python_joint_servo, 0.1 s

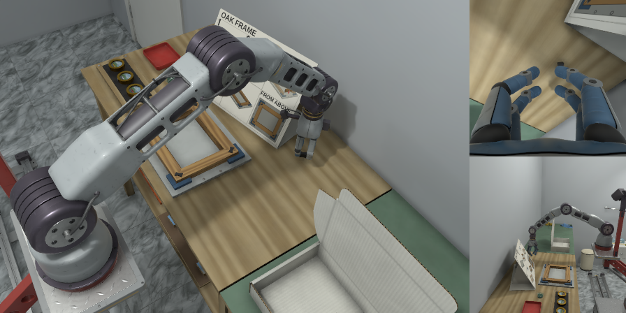R joints -5 61 70 0 49 -36, 920 62 890, -1 0 -100, 75 66 0, 23, tips 19 -20 147, 18 19 147, -18 20 147, -18 -19 146. Torso joints 511. Base. Camera 276 -562 1884, 34 55 -76, 85 -52 1
arm.servo_j([-0.087, 1.069, 1.224, 0.004, 0.856, -0.631])
arm.gripper.move(0.023)
arm.move_thumb(0.019, -0.020, 0.147)
arm.move_index(0.018, 0.019, 0.147)
arm.move_middle(-0.018, 0.020, 0.147)
arm.move_ring(-0.018, -0.019, 0.146)
torso.move(0.511)
base.move(0.000, 0.000, 0.000)

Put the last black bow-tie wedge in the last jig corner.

arm.servo_j([-0.097, 1.152, 1.059, 0.000, 0.934, -0.710])
arm.move_ring(-0.018, -0.020, 0.147)
